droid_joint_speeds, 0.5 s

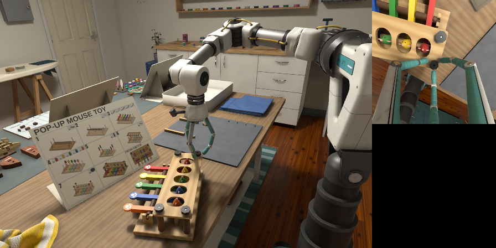R joints 101 35 -111 103 -87 73 -12, 474 -79 111, 0 0 -100, -21 -98 0, 36, tips 0 -24 200, 21 13 199, -21 12 199. Torso joints 340. Base. Camera 313 690 612, 23 -87 -44, -97 -23 -4

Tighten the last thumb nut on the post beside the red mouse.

[-0.02, 0.01, 0.03, 0.01, -0.02, 0.02, -2.21, 0.79, 0.000, 0.000, 0.000, 0.000, 0.000, 0.000, 0.000, 0.000, 0.000, -0.001, 0.000, 0.000, 0.000]
